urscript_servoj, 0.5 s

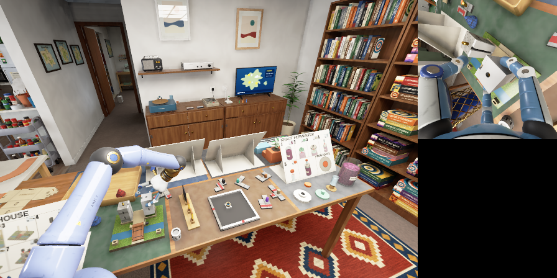R joints 17 62 -37 77 62 97 22, 496 -159 139, 3 72 -69, -1 -69 -72, 62, tips 0 -47 147, 32 17 152, -30 16 152. Torso joints 580. Base. Camera -205 -280 801, 84 -26 -47, -30 -95 -2
servoj([0.2998, 1.0903, -0.6526, 1.3437, 1.0777, 1.6957, 0.3834])
rq_move(144)
set_thumb([0.000, -0.047, 0.147])
set_index([0.032, 0.017, 0.152])
set_middle([-0.030, 0.016, 0.152])
set_torso([0.580])
set_base([0.000, 0.000, 0.0000])

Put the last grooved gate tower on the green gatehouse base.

servoj([0.3013, 1.0998, -0.6481, 1.3434, 1.0812, 1.6836, 0.3779])
rq_move(171)
set_index([0.024, 0.015, 0.151])
set_middle([-0.023, 0.015, 0.151])
set_base([0.000, 0.000, 0.0002])
